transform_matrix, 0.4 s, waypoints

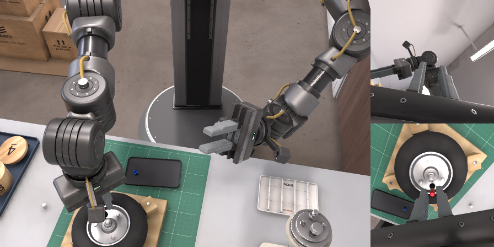R 751 -210 898, 0 0 -100, 55 -83 0, 16. L 682 -4 1020, 55 -68 49, -49 20 85, 24. Camera 1071 -41 1554, -62 -1 -78, -1 100 -1
right matrix: 0.835 0.551 0.004 0.751 0.551 -0.835 0.002 -0.210 0.004 0.000 -1.000 0.898; gripper: 0.016
left matrix: 0.674 -0.492 0.551 0.682 0.705 0.205 -0.679 -0.004 0.221 0.846 0.485 1.020; gripper: 0.024

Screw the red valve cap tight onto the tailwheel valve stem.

right matrix: 0.099 0.995 0.002 0.750 0.995 -0.099 0.001 -0.210 0.001 0.002 -1.000 0.898
left matrix: 0.674 -0.493 0.551 0.682 0.705 0.205 -0.679 -0.004 0.222 0.846 0.486 1.020
